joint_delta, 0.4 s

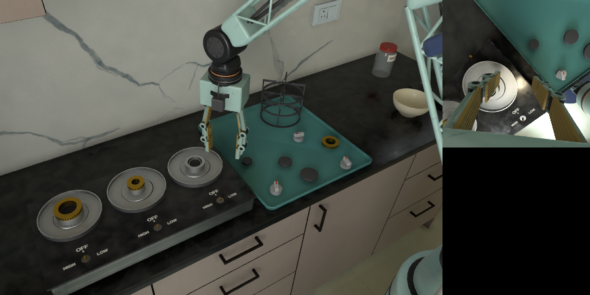R joints -24 24 109 1 46 73, 651 280 998, 0 2 -100, -77 -64 -1, 84. Torso joints 21. Camera -103 714 1737, 66 -37 -65, -50 -87 -1

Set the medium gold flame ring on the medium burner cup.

R576479556487472433500
